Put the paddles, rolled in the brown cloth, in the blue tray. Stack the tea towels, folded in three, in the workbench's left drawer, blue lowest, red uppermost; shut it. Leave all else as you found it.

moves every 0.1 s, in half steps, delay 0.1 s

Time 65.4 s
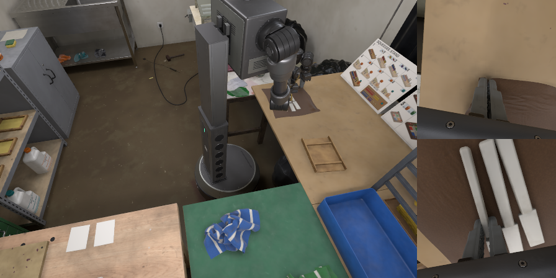C551 R620753533499599486600500496009e587696473 L656752571510599502518500402002e576682577

Re512494513
hold
hold
R500500500
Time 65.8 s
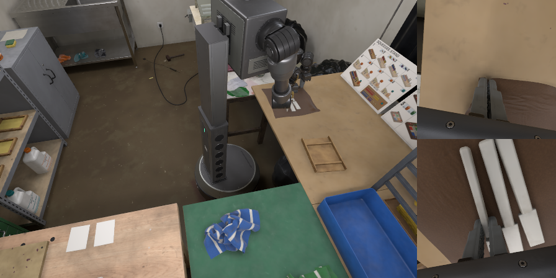C551 R620753533499599486600500496009e589695475 L656752571510599502518500402002e576682577

hold
hold
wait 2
Re492504493
hold
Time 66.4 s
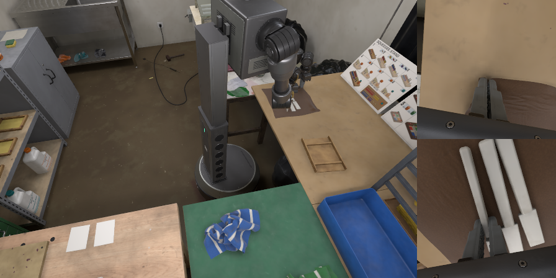C551 R620753533499599486600500496009e589695474 L656752571510599502518500402002e576682577

R501498498e489506489
R500488500e495504490
R500478500e504502491
R500474500
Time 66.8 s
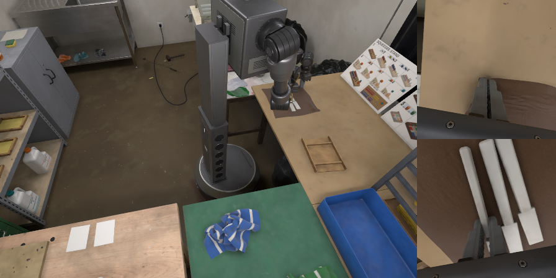C551 R620751533500599486600500496009e588696472 L656752571510599502518500402002e576682577

R506476500500498500500
R526486506501492498500
R546496509499488497500
R554500510500486496500
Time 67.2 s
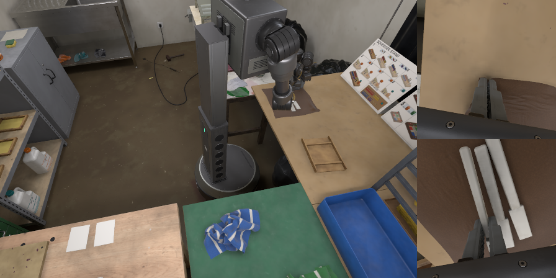C551 R625748534501599486600499501009e591695473 L656752571510599502518500402002e576682577

R556500511502484494500
R555500508502484494500
R552500510500486494500
R538508508
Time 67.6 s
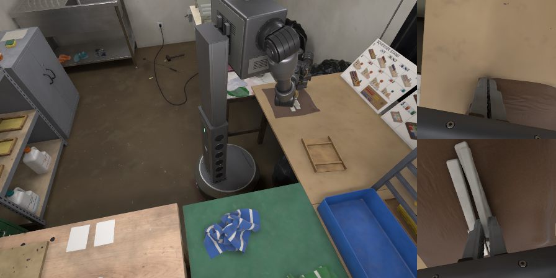C551 R636748536506599487599496511009e594693476 L656752571510599502518500402002e576682577

R520518508
R507518505
R502514501
R499512497
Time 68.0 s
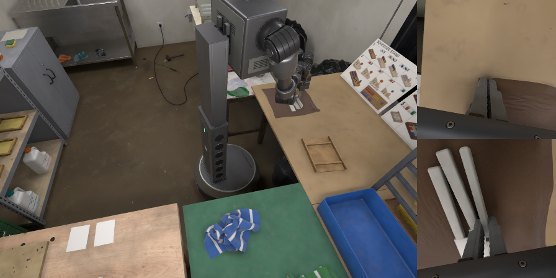C551 R640751537507599487599495513009e595692479 L656752571510599502518500402002e576682577

R499518497500500500510
R501508503500500500508
hold
R498498499
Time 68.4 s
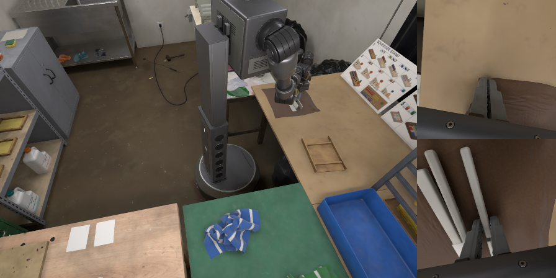C551 R640753537507599487599495513017e595692480 L656752571510599502518500402002e576682577

hold
hold
R500498500
R500490500
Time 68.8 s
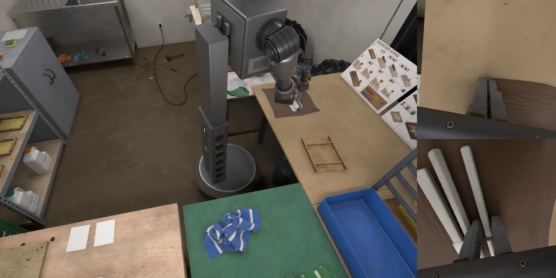C551 R640753537507599487599495513017e595692480 L656752571510599502518500402002e576682577

R501480498
R501476498
R501476498
R501474498
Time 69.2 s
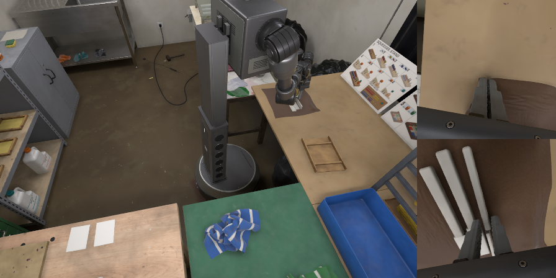C551 R640749537507599487599494513017e596692479 L656752571510599502518500402002e576682577

R495478496500500500505
R471490493500504504500
R447500488500510506507
R435504485499512508500
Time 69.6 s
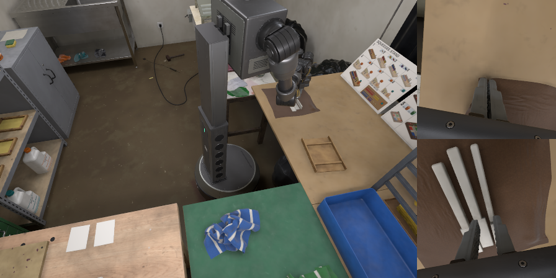C551 R634745535504599487599497510027e594693475 L657752571510599502518500402002e576682577

R441504486499510508500
R465504491
hold
hold
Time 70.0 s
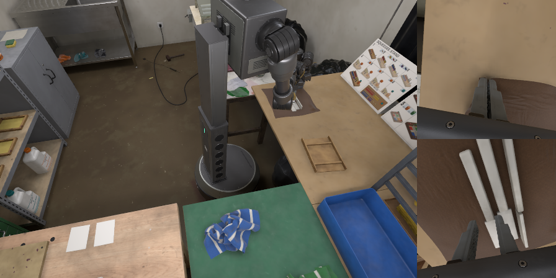C551 R626746533501599486600500505027e591695472 L656752571510599502518500402002e576682577

hold
R498506506499496497500
R497514507500490494500
R496518509500486494500
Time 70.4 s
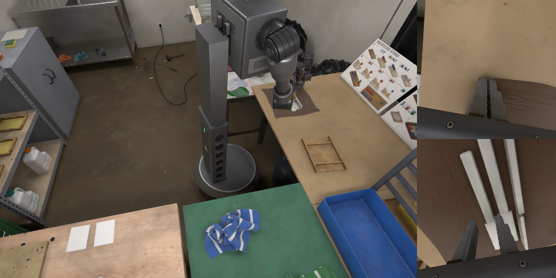C551 R626748534503599486600498509027e591695473 L656752571510599502518500402002e576682577

R499518508502488494500
R500514506501492496500
R499510502
R500508500
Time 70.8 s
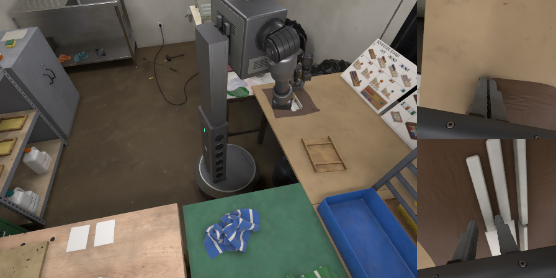C551 R625751535506599487599495515027e590695473 L656752571510599502518500402002e576682577

R498510499
R498510499
R500508500
R500504500
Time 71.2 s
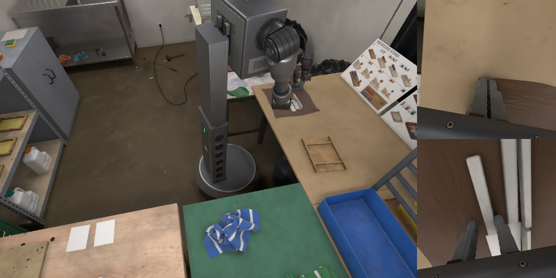C551 R625753535506599487599495515027e589695473 L656752571510599502518500402002e576682577

R500502500
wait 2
R504500500500500500472
R506500500
hold
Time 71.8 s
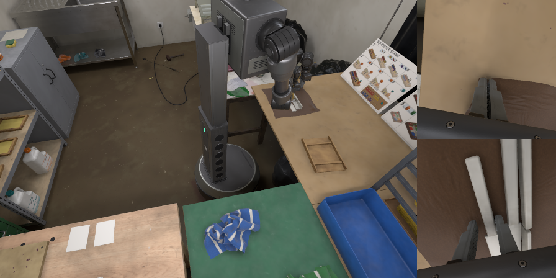C551 R625753535506599487599496515024e589695473 L656752571510599502518500402002e576682577

hold
hold
R500492500
R500484500
R502480501
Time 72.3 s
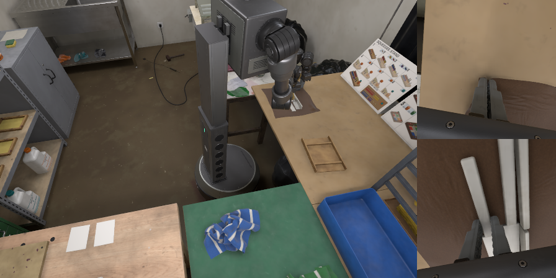C551 R626752535506599487599495515015e589695473 L656752571510599502518500402002e576682577

R504480501
R513486505
R526494510
R531498514
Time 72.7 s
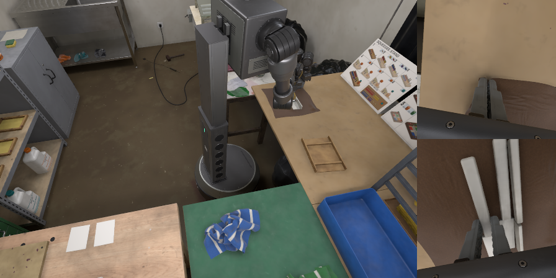C551 R628749536506599487599496515015e592694475 L656752571510599502518500402002e576682577

R531498514
R519502507
R507506503
R500508500
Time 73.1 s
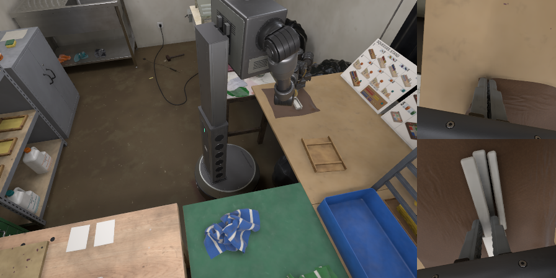C551 R633749538506599487599496515015e593693478 L656752571510599502518500402002e576682577

R500508500
hold
hold
hold
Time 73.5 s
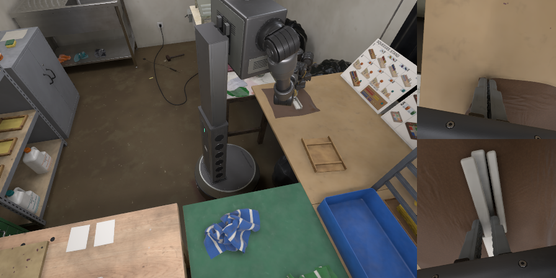C551 R633750538506599487599495515015e593693478 L656752571510599502518500402002e576682577

R500500500500506500500
R501500498500512500510
R500500500500508500507
R498500499
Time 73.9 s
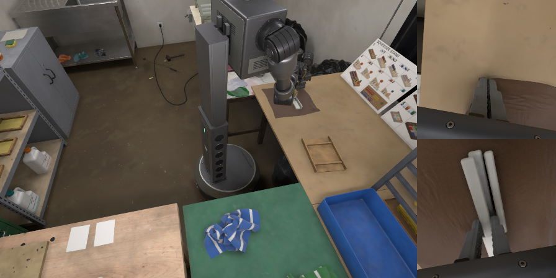C551 R634750538506599487599495510015e593693478 L656752571510599502518500402002e576682577

hold
R498498499
R499486497
R500474496
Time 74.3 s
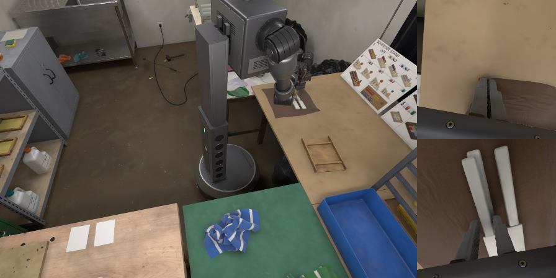C551 R633750538506599487599496510022e593693478 L656752571510599502518500402002e576682577

R502470494
R501472496
R499482497
hold
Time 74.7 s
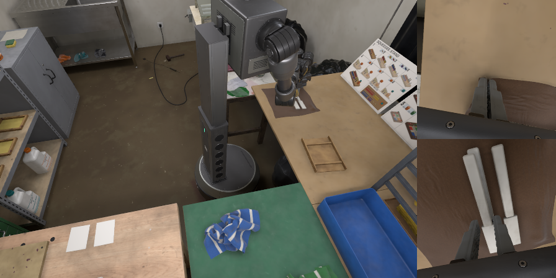C551 R633744537506599487599495510022e595693476 L656752571510599502518500402002e576682577

hold
hold
R511500494503514499500
R521502485505528498503
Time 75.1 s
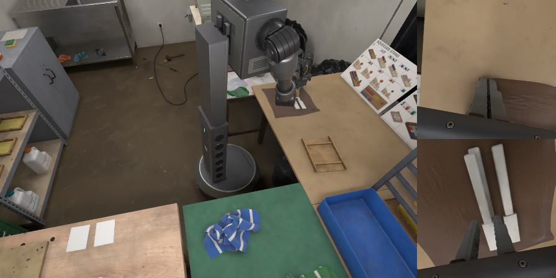C551 R634744537506599487600495506022e595693476 L656752571510599502518500402002e576682577

R525504480505532498500
R524504482505532498500
R524502482505532498500
R526502482505532498500
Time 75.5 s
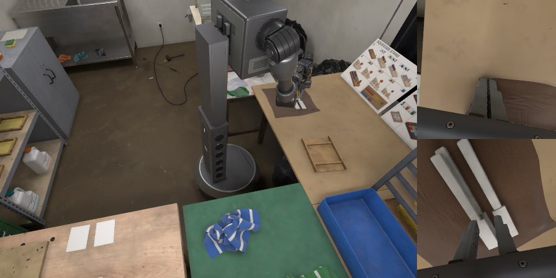C551 R639744533504599490598494484025e596693475 L656752571510599502518500402002e576682577

R526504484506532496500
R524504482506534496503
R524502482505532498500
R526502482505532498500e510496502
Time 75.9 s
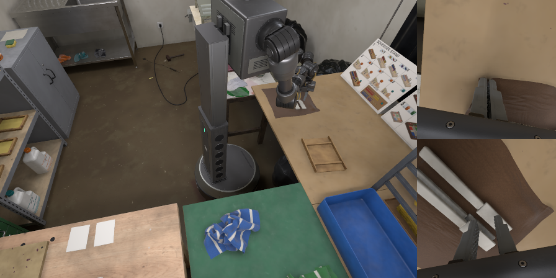C551 R644745529504600493591493460025e596693473 L656752571510599502518500402002e576682577

R526502484503532497500
R524502483503532497500
R524502482505532498500
R524504482505532498500
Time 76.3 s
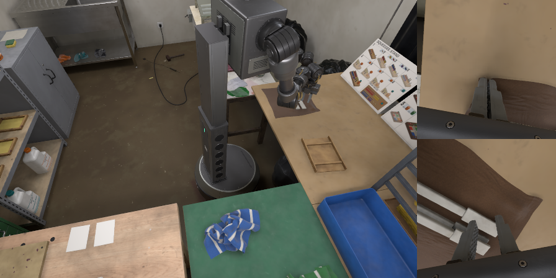C551 R651746525505600496577494436028e598693473 L656752571510599502518500402002e576682577

R524504482505532498503
R526502484506530496500
R526502484504530495500
R524502482503532497500
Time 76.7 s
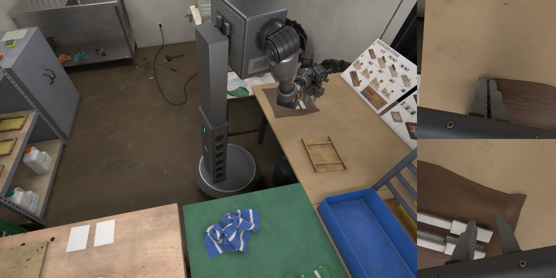C551 R656746521506600499559495420031e598692474 L656752571510599502518500402002e576682577

R526502482505532498500
R526502482505532498500
R526502482505532498500
R526502482505532498503
